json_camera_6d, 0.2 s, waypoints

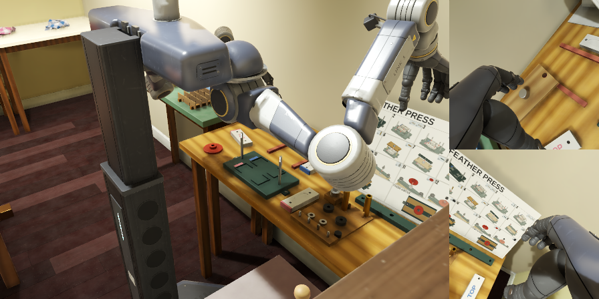R 426 -110 879, 2 86 51, 82 -31 49, 73, tips 15 3 124, 21 90 126, 4 92 125, -12 92 122, -28 94 108. L 117 -220 1487, 3 86 51, -97 15 -21, 96, tips 15 12 123, 21 -106 124, 4 -106 125, -13 -107 122, -28 -104 102. Base. Camera 807, -3 -86 -51
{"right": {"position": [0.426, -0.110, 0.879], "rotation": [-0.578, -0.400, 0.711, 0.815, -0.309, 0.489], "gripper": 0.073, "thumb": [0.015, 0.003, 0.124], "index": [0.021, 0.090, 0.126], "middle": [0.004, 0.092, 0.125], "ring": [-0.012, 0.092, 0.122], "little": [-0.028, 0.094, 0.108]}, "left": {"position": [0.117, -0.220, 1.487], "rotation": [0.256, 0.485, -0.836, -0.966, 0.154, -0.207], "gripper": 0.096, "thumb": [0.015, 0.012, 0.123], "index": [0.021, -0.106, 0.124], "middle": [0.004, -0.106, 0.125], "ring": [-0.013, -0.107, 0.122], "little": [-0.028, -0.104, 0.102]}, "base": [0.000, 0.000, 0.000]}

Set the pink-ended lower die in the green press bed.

{"right": {"position": [0.429, -0.096, 0.929], "rotation": [-0.596, -0.391, 0.702, 0.803, -0.323, 0.501], "gripper": 0.063, "thumb": [0.015, 0.010, 0.125], "index": [0.021, 0.088, 0.126], "middle": [0.004, 0.089, 0.125], "ring": [-0.012, 0.088, 0.122], "little": [-0.027, 0.090, 0.109]}, "left": {"position": [0.117, -0.220, 1.487], "rotation": [0.256, 0.485, -0.836, -0.966, 0.155, -0.207], "gripper": 0.096, "thumb": [0.015, 0.012, 0.123], "index": [0.021, -0.106, 0.124], "middle": [0.004, -0.106, 0.125], "ring": [-0.013, -0.107, 0.122], "little": [-0.028, -0.104, 0.102]}, "base": [0.000, 0.000, 0.000]}
